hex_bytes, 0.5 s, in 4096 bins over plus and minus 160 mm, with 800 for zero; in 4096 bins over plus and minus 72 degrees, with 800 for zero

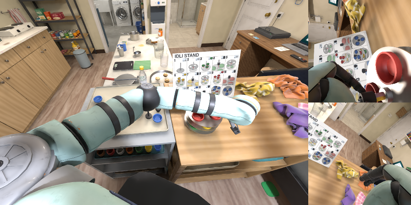R 475 49 127, 0 100 0, 37 0 93, 81, tips 13 -10 103, 18 89 104, 3 89 105. L 251 422 348, -43 79 43, -71 0 -70, 8, tips 13 -24 104, 13 -53 105, 6 -38 53. Base. Head 22 45. Camera 578, -2 74 67, 100 2 0

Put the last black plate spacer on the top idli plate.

8008008008008008000008008008008008008008008008008868058B88057F47FCE967F48878237EE77B827800800800800800800800800
